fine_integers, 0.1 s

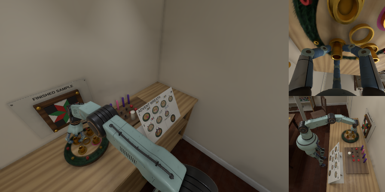R 680 178 72, 1 31 -95, -93 35 10, 35, tips 0 -25 146, 22 13 146, -22 13 146. Base. Camera 30 148 782, 56 -57 -60, -71 -70 0
68008,17803,7188,-16542,24239,3701,3495,0,-2524,14615,2203,1270,14645,-2236,1277,14617,0,0,0

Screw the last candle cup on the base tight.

68008,17815,7216,-18577,22431,3462,3502,0,-2528,14611,2157,1238,14642,-2243,1289,14612,1,-8,0
